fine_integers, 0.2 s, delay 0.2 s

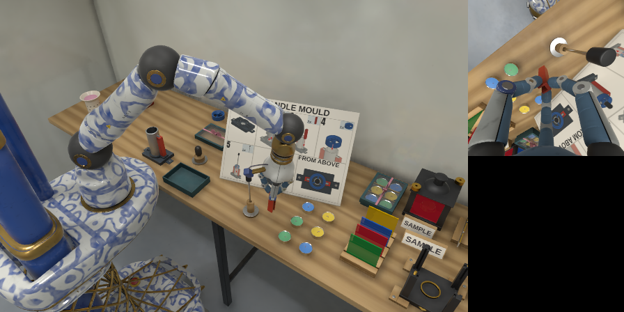R 347 -397 125, 1 17 -99, 89 45 9, 13, tips 0 -16 146, 10 6 144, -12 8 146. Base. Camera -268 -789 885, 58 50 -65, 62 -79 -5
34678,-39740,12481,-15847,-26099,-2287,1252,0,-1586,14586,1037,598,14440,-1249,822,14562,0,0,0

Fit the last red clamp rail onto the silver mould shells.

34683,-39747,13034,-15831,-26085,-2306,0,0,-778,14192,421,211,14146,-379,109,14062,6,-6,-2
